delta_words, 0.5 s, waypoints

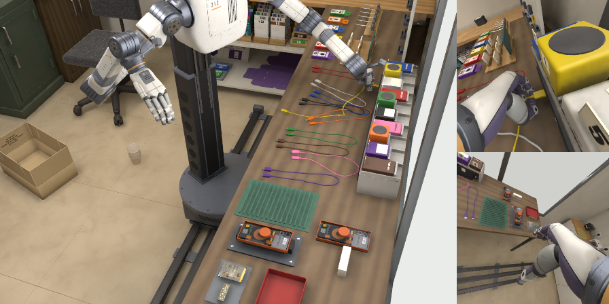R -270 865 1188, 0 100 0, 67 0 -75, 96, tips 15 -12 123, 21 106 124, 4 106 125, -13 107 122, -28 104 102. L 553 1219 1748, 33 94 -9, -28 1 -96, 0, tips 16 -41 105, 21 -51 108, 7 -44 66, -10 -40 59, -21 -40 53. Base. Camera 1237, -4 66 75, 100 6 0

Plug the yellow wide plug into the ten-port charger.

R right 1 up 1 near 1 tipaway 0 L up 4 near 2 tipaway 0 open 2t501510501i498490500m500501505r500500505l500501504
